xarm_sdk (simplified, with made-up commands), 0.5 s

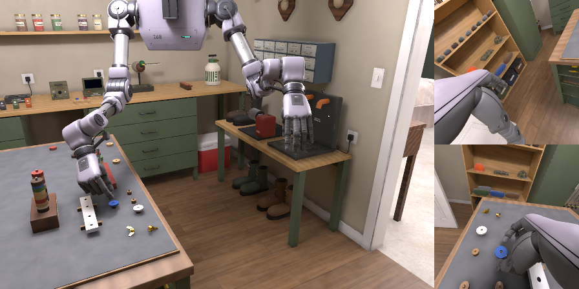R 599 -140 66, -13 41 -90, 98 20 -5, 21, tips 14 21 124, 23 72 126, 5 43 74, -11 40 66, -27 38 60. L 592 425 254, 0 0 -100, -100 0 0, 96, tips 15 12 123, 26 -105 124, 5 -106 125, -16 -106 122, -40 -102 103. Base. Camera 1496 253 584, -93 -4 -36, -5 100 0
right.set_servo_cartesian([599.1, -140.4, 66.1, -177.0, -25.1, 100.2])
right.set_gripper_position(188)
right.move_thumb(14.5, 21.4, 124.1)
right.move_index(22.7, 71.9, 125.6)
right.move_middle(5.0, 43.4, 73.7)
right.move_ring(-11.3, 40.3, 65.8)
right.move_little(-27.1, 37.7, 59.6)
left.set_servo_cartesian([592.3, 424.8, 253.9, -179.9, 0.0, -90.0])
left.set_gripper_position(850)
left.move_thumb(15.0, 12.0, 123.1)
left.move_index(25.9, -105.4, 124.4)
left.move_middle(5.0, -106.2, 125.3)
left.move_ring(-16.1, -106.3, 121.7)
left.move_little(-39.7, -102.0, 103.2)
base.move(0.0, 0.0, 0.0)

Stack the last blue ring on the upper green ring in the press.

right.set_servo_cartesian([602.2, -136.1, 62.2, -177.3, -24.8, 99.9])
right.set_gripper_position(189)
right.move_thumb(14.6, 21.6, 124.2)
right.move_index(22.4, 71.2, 125.5)
right.move_middle(5.0, 43.4, 73.8)
right.move_ring(-11.5, 40.3, 65.9)
right.move_little(-27.1, 37.7, 59.7)
left.set_servo_cartesian([592.1, 424.5, 253.7, -180.0, -0.1, -90.0])
base.move(0.1, 0.1, 0.0)
